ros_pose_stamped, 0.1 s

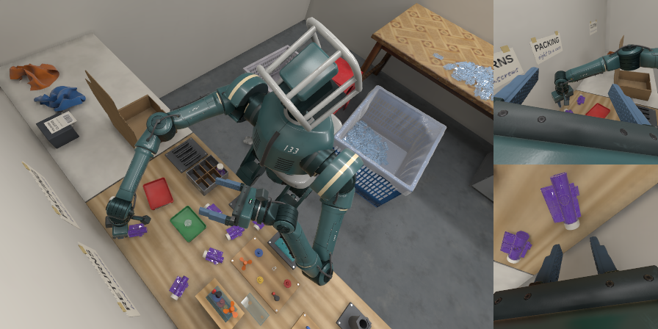R 654 -222 81, 23 -13 -96, 52 86 1, 44. L 401 12 433, 47 -88 -7, -84 -42 -34, 110. Base. Camera 576 217 1098, -41 -28 -87, -71 70 11
right_pose: {position: {x: 0.6543, y: -0.2225, z: 0.0808}, orientation: {x: 0.267, y: 0.954, z: -0.031, w: 0.131}}
right_gripper: {position: 0.0442}
left_pose: {position: {x: 0.4010, y: 0.0117, z: 0.4332}, orientation: {x: 0.552, y: -0.479, z: 0.636, w: 0.245}}
left_gripper: {position: 0.1100}
base: {forward: 0.0000, left: 0.0000, turn_left: 0.000}

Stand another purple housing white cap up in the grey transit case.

right_pose: {position: {x: 0.6533, y: -0.2235, z: 0.0668}, orientation: {x: 0.266, y: 0.955, z: -0.031, w: 0.130}}
left_pose: {position: {x: 0.4011, y: 0.0118, z: 0.4331}, orientation: {x: 0.553, y: -0.479, z: 0.636, w: 0.245}}
